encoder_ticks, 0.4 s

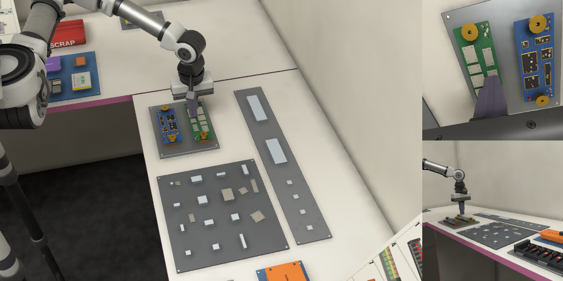R joints -72 105 106 116 83 69 54, 658 128 55, 0 0 -100, -100 8 0, 0. Torso joints 662. Base. Camera 389 -861 1018, 21 65 -73, 95 -31 0
1229,3248,3259,3372,2988,2830,2660,0,662,0,0,2048

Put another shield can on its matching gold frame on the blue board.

1238,3248,3258,3372,2988,2830,2645,0,663,0,0,2048
